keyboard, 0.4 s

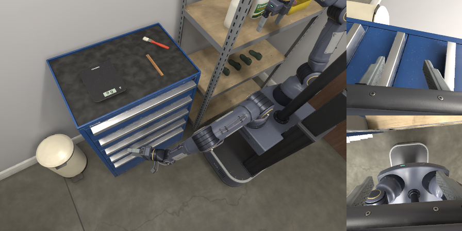R 486 574 820, 0 100 0, 85 0 53, 110. L -150 1126 379, -96 22 16, -23 -97 -3, 67. Camera 1795, 7 87 49, 100 -8 0

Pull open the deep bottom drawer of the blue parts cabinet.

L> d58 f59 w46 i1 e5 j7
